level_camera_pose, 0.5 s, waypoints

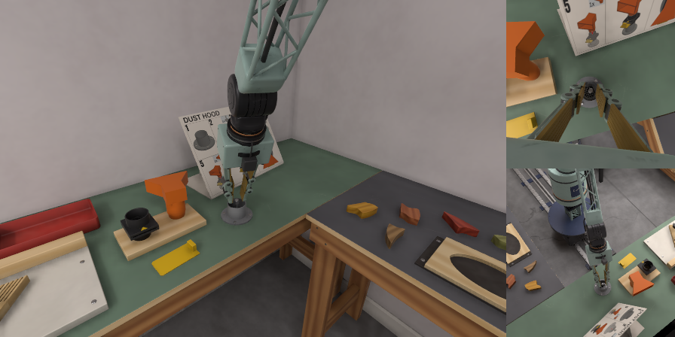R -44 404 660, -12 92 37, 95 0 31, 29. Camera 487, 0 44 90, 100 -1 0
R489601415488592537595500531029

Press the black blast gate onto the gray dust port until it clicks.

R475587402483592536591500542092
